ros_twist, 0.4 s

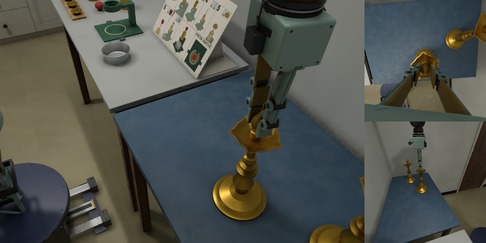R 646 687 292, 0 0 -100, 98 -21 0, 32. Camera 970 332 730, -63 34 -70, 46 89 2

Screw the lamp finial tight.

twist: {linear: {x: 0.001, y: 0.000, z: 0.000}, angular: {x: 0.00, y: 0.00, z: -0.62}}
gripper: {position: 0.043}
